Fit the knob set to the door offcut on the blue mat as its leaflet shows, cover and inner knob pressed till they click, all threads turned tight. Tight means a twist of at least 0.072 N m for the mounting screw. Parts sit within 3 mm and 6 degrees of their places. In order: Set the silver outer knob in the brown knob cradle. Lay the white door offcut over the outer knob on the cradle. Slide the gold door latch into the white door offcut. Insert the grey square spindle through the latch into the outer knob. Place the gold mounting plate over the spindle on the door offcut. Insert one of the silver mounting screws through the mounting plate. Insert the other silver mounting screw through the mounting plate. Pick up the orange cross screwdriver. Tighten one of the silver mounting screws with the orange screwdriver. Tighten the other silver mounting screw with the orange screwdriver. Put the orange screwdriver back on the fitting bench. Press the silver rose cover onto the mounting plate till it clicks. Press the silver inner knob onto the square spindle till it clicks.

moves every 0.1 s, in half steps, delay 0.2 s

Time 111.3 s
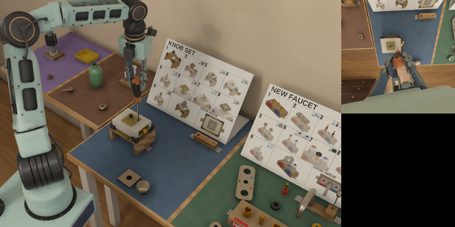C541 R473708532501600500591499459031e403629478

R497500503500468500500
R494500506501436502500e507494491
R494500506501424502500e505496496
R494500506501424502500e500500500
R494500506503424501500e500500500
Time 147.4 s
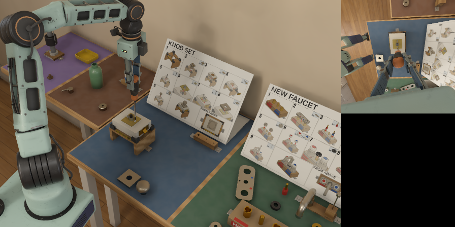C541 R468711538500600500531500595031e406629478

R501498496503432501500
R498500501500476500500
R499500503
R500500500500500500500
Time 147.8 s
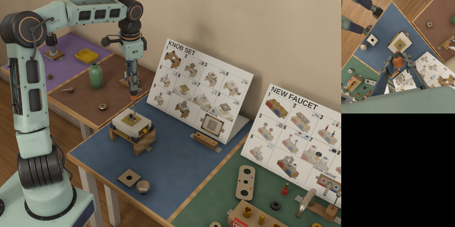C541 R468711537499600501460499591031e409626474

hold
hold
hold
hold
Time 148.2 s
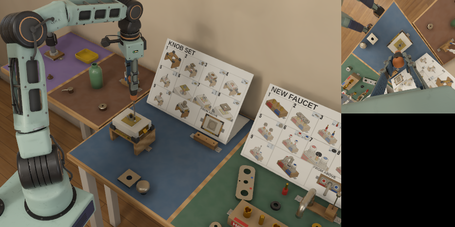C541 R468711537499600500458500591031e409626474

R499502498
R497508499
R500512500500508500500
R501508502500548500500
R501504504500594500500
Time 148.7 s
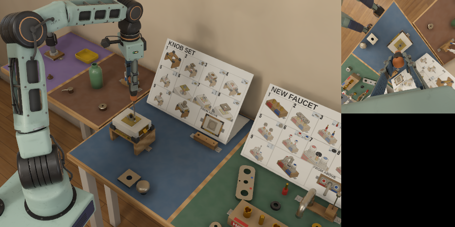C541 R468712537499600500458500591031e409626474

R504504505498614501500
R503506508497618499500e469528539
R504506505497620499500e465532540
R504506501499618498500
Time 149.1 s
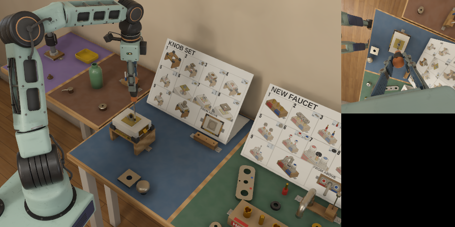C541 R468713537499600500514500599031e406629478

R506506500499620498500
R500500500500490500500
hold
hold
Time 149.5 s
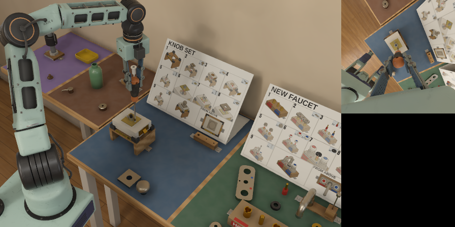C541 R469713537498600500586501550031e400635486

hold
hold
R504502501498542501500e488516519
R503502501497578499500
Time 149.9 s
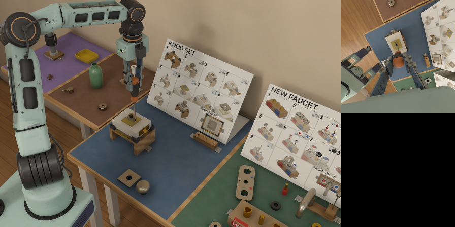C541 R469713538498600500570501571031e402633483

R503504501497556499500
R500502500499522498500
hold
hold
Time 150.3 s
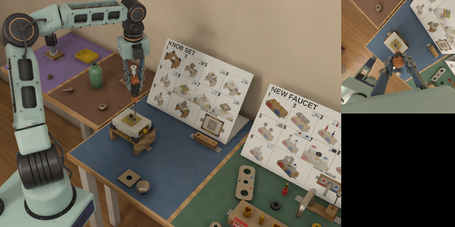C541 R469713538498600500591502542031e400636487

R503504501500490500500
R501504502500480500500
R499502498502486499500
hold
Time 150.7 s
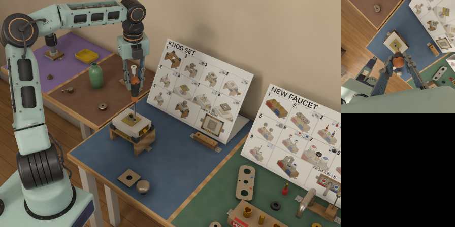C541 R469713538498600500590502543031e400636487

hold
hold
R501474502
R499450503500496500500
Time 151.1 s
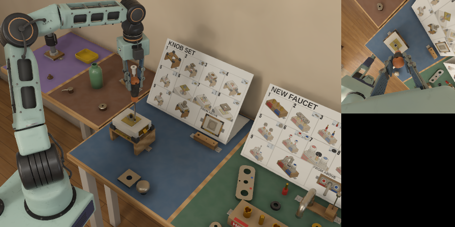C541 R469713537499600500588501548031e400635486

R493452505500476500500
R489468506500454500500e508490487
R488484508500442500500
R488492508501438502500
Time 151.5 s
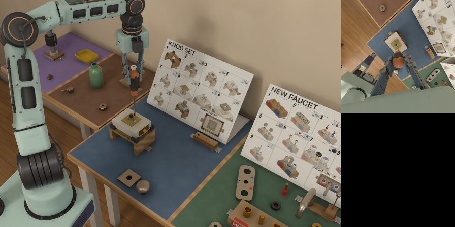C541 R469705538499600500584501555031e401633484

R490496508501438502500
R489498506503438501500
R482498510502438499500
R484498508502438499500
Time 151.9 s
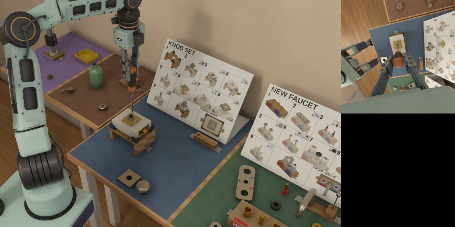C541 R466703540499600499551501586031e403631480

R484500510500436500500
R488502508501438502500e504494492
R489506506503438501500
R485512505502440499500
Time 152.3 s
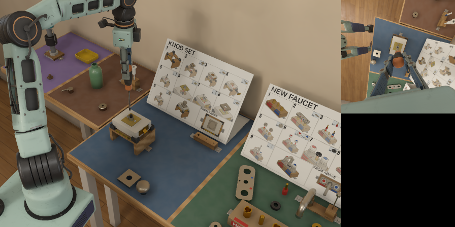C541 R463703542500600499505501600031e405628476

R491526505500456500500
R491538505500472500500
R495530504500486500500
hold
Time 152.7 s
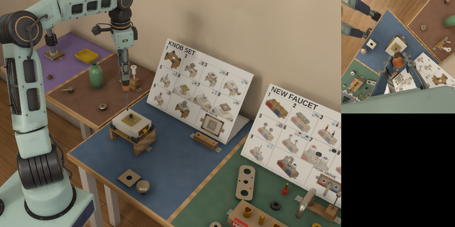C541 R460706543500600500464500593031e406627475

hold
hold
hold
hold
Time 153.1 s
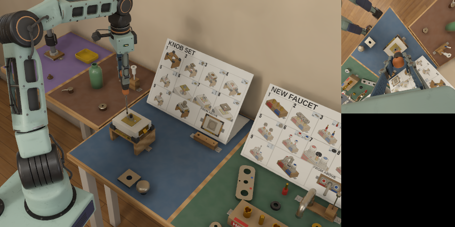C541 R459710543500600500458500591031e406627475

hold
R500502500
R500504500
R499506498
R499508498
R498508501
R498508501
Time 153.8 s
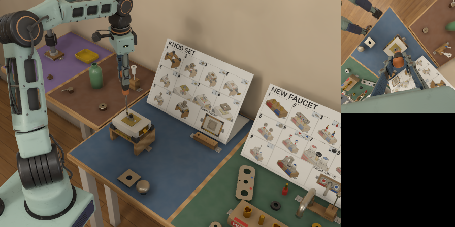C541 R459710543500600500458500591031e406627475

R500500500
hold
hold
hold
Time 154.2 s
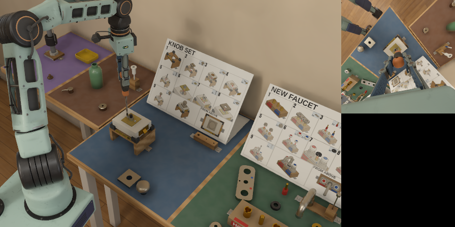C541 R459711543500600500458500591031e406627476

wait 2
R500502500
R500502500500508500500
R503504501500548500500
R501504504499594498500
R504504505499616498500
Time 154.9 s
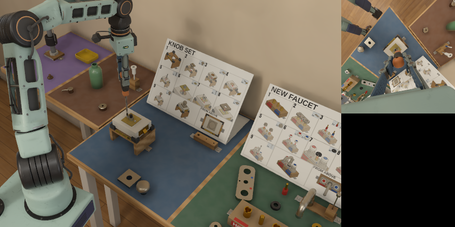C541 R459711543500600500460500592031e406627476

R503502508499618498500e471528532
R508502506500616500500e470530534
R508502506499618498500e471530532
R504500501501618496500e471530527
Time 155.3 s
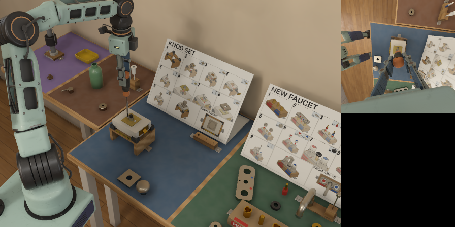C541 R460712544500600499537501593031e401632481

R506500498501618496500
R506500498501616496500
R508500497499618496500
R505500496499616496500e475540532
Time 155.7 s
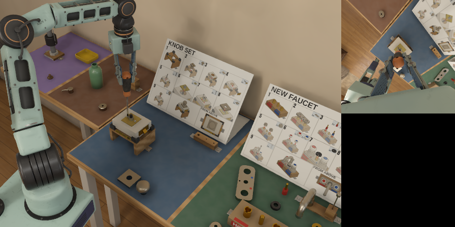C541 R461712544499600499596501529031e395639488

R504500494499618496500
R501500496496618495500
R502500493497616497500
R500500494497618497500
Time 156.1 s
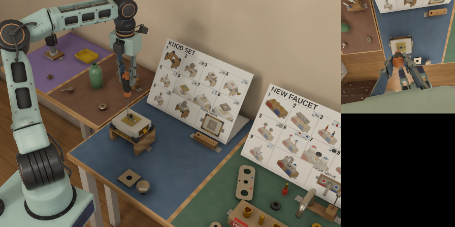C541 R462712543499600500582501443031e391646494

R498500494497618497500e482546528
R497500497495618498500
R496502495497618499500
R494502496497618499500e492516507
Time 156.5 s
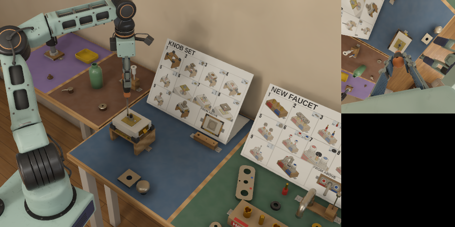C541 R462712542499600501507501400031e387655499

R493502498497618499500e494508502
R492502501497618499500e497506503
R494502502498616501500e498508505
R495502504498618501500e501504504
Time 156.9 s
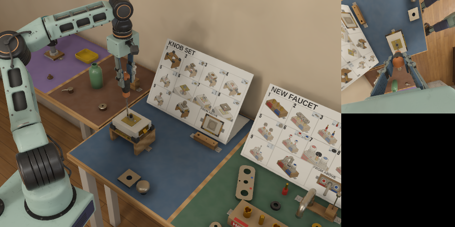C541 R461712541500600500426500433031e385660502

R496500506498618501500e502498499
R495500504500616500500e501502502
R496500508500612500500
R500500506501580502500
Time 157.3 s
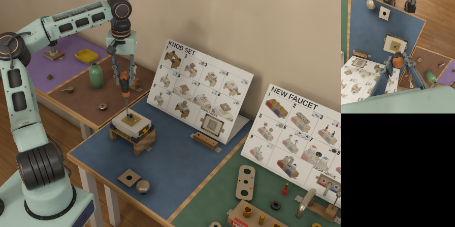C541 R460712542501600499401501515031e384661502

R501500502503548501500
R500500500504534501500
R498500505502530499500
R498500507500528500500
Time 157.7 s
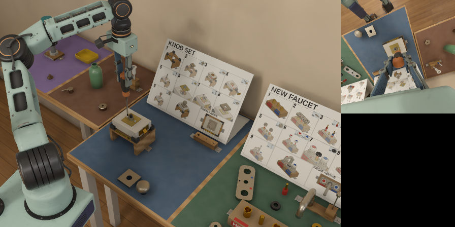C541 R459712542500600499429501570031e385664504

R501500504503530501500e501516508
R503498501504532501500e507556527
R503498501504526501500e517592541
hold
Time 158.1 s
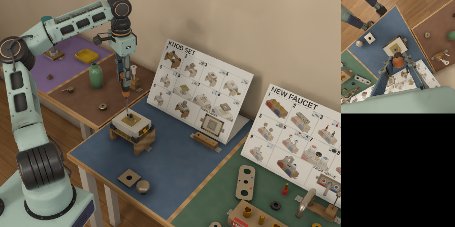C541 R459712543500600498447501585031e385667506

R501502502
R499502504502500499500
hold
hold
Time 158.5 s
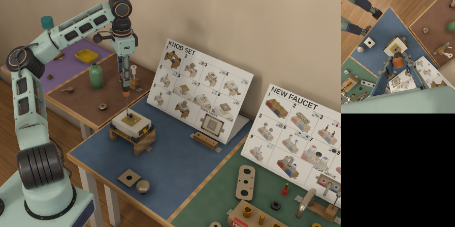C541 R459712543500600499457501590031e388679511

R500492500e500502500
R502486499504490501500e499490496
R502488495503450501500e486434471
R497496492500406500500e477378440
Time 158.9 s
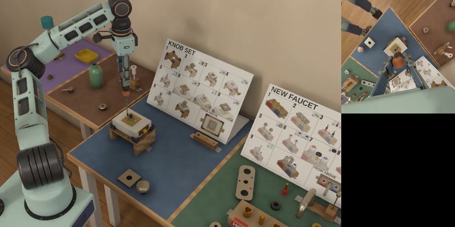C541 R459711543500600499457501590031e388679512

R497498492502386499500e484386436
R500498494502380499500e497426455
R504500494502382499500
R503500497502382499500
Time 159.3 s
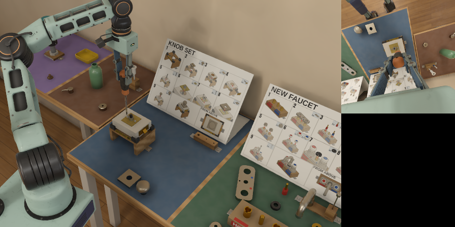C541 R459710542499600500414499551031e385660502

R503498497502382499500
R503498497502382499500
R504498499502382499500e515466478
R508500499503382501500
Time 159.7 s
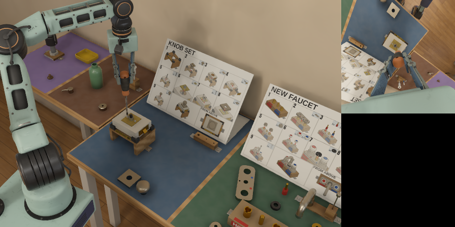C541 R460710541500600500406500465031e387650495

R508500504501382502500e522470479
R508498504503382501500
R502498506502384499500
R504498505503384501500
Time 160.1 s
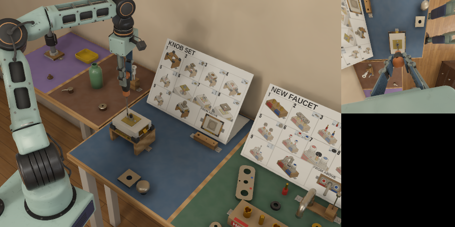C541 R462710541499600499470499405031e391642490

R502500506503384501500
R500500506503382501500
R498498505503382501500
R498498505503382501500
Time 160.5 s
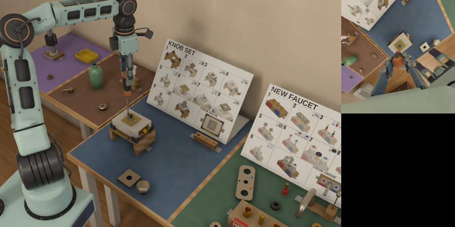C541 R463710542500600499555500416031e398635485

R498498505503382501500e518486485
R495498504503382501500e507494495
R494500506501384502500e502500499
R495500504501384502500e500500500
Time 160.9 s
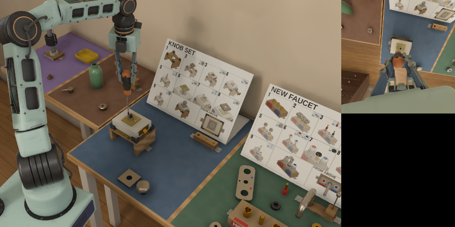C541 R462710544500600500600500491031e403630480

R494500502501382502500e499498496
R492500496503382501500e496498495
R493500498501384502500e494498496
R495500498501384502500e500496494
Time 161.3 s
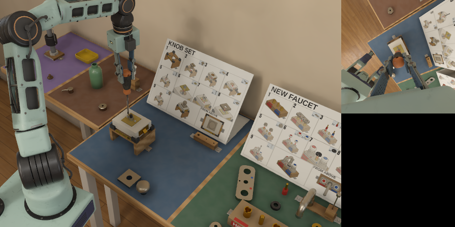C541 R461710545500600500569500572031e403630479

R496500495501382502500
R495498493501390502500
R499496498501432502500
R498500501500478500500
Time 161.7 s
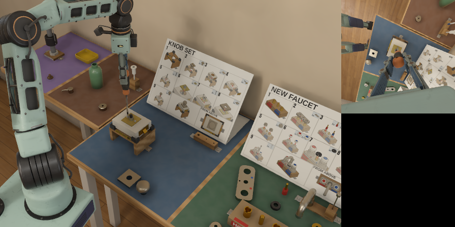C541 R460710544500600499487501599031e404628477

hold
hold
hold
hold
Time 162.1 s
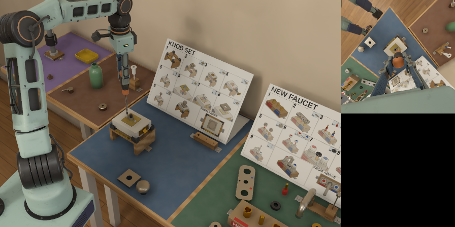C541 R459710543500600499458501591031e406627475

hold
R499502498
R499510498
R500514500500506500500e492506507
R503512501500548500500e483512519
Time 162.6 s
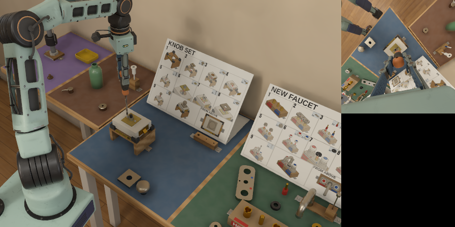C541 R459710543500600499458501591031e406627475

R502508506499594498500e475518526
R503508509497614497500e470524530
R505508507497618497500e471528532
R507508502499620498500e470530530
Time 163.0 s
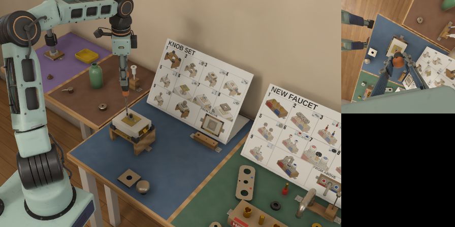C541 R460711544499600500504500600031e403629478

R508508499499620498500
R506508500499620496500
R506510500497620497500
R506508498497620497500e470540534
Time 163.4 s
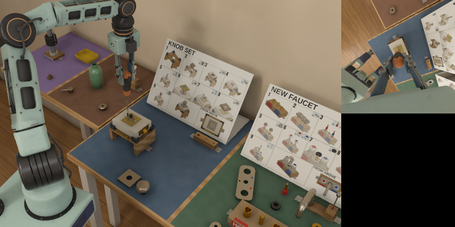C541 R461711544499600500580501560031e398635485

R505508496497618497500
R504508494497620497500
R502508493497620497500
R501508496495620498500
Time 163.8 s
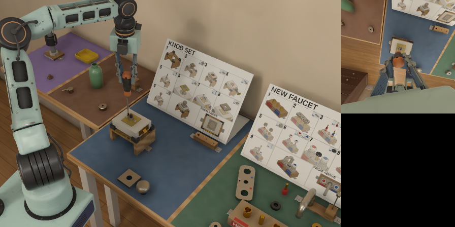C541 R462711543499600501597501474031e393642491

R499508496495618498500e478550533
R499508496495620498500e480550533
R494508496497620497500e480548528
R496508495497620499500e483546525
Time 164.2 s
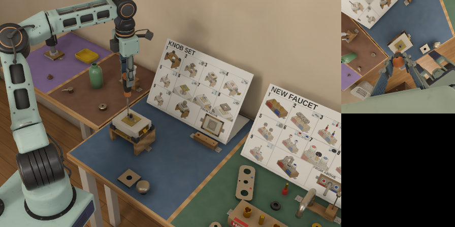C541 R462711542499600500540501408031e389650497

R494508496497612499500e486542522
R496508499497586499500e493528515
R496508501497558499500e496506501
R498508501498542501500e498494494
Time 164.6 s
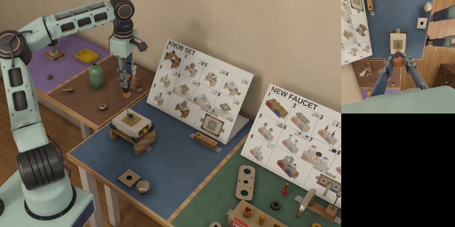C541 R461711541500600500458500409031e386659502

R497508499500540500500e497500499
R497508499500540500500
R499508503498546501500
R497508503498574501500e496504501
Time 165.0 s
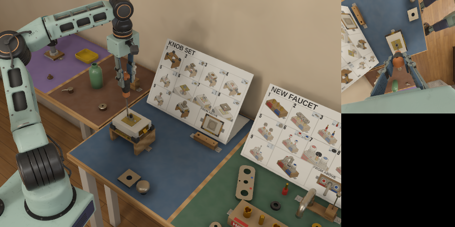C541 R461711541500600500431500428031e385659501

R493508505497602499500e494504500
R492508503499614498500e492506501
R493508505499620498500e495510504
R498508505500620500500e497506503
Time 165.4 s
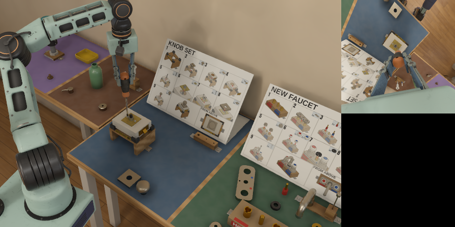C541 R460711541500600499402500481031e385660502

R498508507500614500500e499516509
R500508506500582500500e500520511
R502508506500548500500
R502508506500534500500
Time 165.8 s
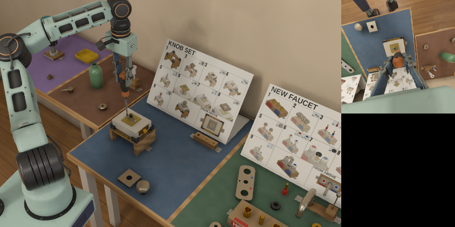C541 R459711542500600500417500555031e384662503

R498508507499530498500
R497508503501528497500
R499508503501530497500
R503508503502532499500e504544522
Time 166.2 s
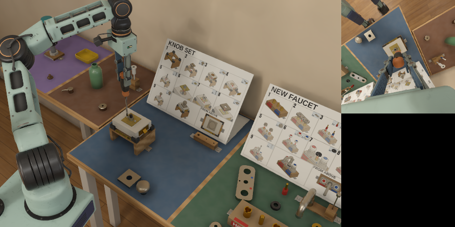C541 R459711543500600499439501579031e385665505

R505506507500528500500e519598546
R504508505500516500500e518588538
R499506503500506500500e510538516
hold
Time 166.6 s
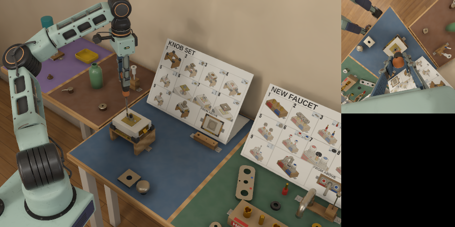C541 R459712543500600499457501590031e386676510

hold
R501498502
R503490501501492502500
R500490494503450501500e484434472
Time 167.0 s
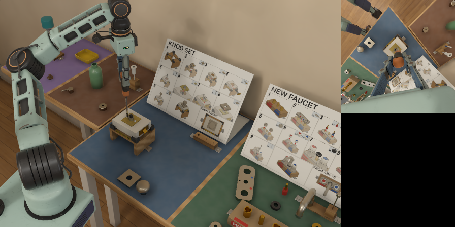C541 R459712543500600499458501591031e387680512

R497496491502406499500e472376438
R497498491502386499500e482384436
R502498495502382499500e497426456
R502500495502380499500
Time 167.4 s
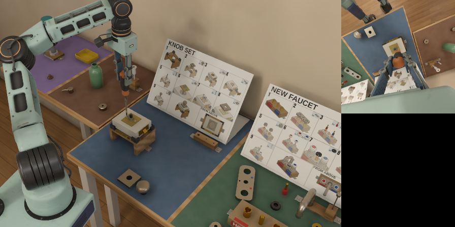C541 R459710542499600500421499561031e385666505

R502500495502380499500
R503498497502382499500
R504498501500384500500
R505500502500382500500e517464477
